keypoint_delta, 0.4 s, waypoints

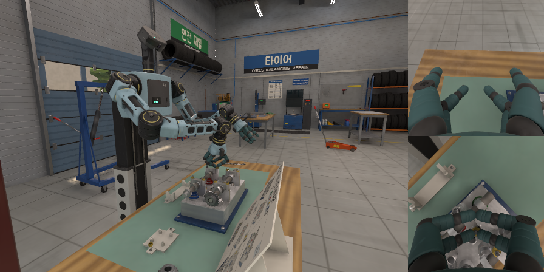R 49 318 972, -12 94 31, 93 0 37, 0, tips 19 -7 108, 19 7 108, -19 9 109, -19 -10 109. L 273 218 1140, 66 71 -26, -38 2 -92, 112, tips 19 66 131, 19 -66 131, -19 -22 132, -19 23 131. Base. Camera 463, 0 17 99, 100 1 0

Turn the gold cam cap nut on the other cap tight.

R483500502588500507580500465t500501500i500498499m500496497r500505497 L500501501502498498500501499t500500499i500500500m500500500r500500500 B500500500
